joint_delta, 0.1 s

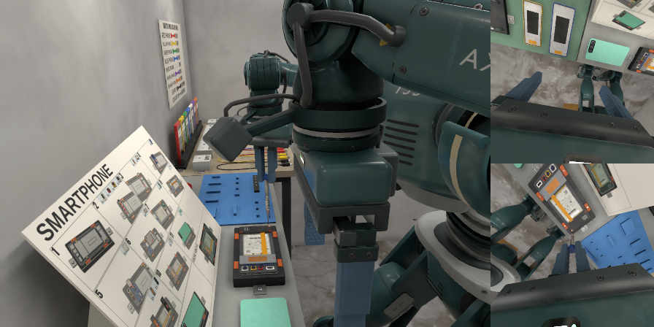R joints 99 36 -86 125 -79 93 -155, 329 -94 972, 0 0 -100, 90 -43 0, 13. L joints 140 79 -112 129 114 -105 52, 301 315 1051, 0 0 -100, 0 -100 0, 110. Torso joints 343. Base. Camera 368 562 1248, 1 -94 -35, -100 1 -5

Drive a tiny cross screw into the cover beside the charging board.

R496501501505497500480487
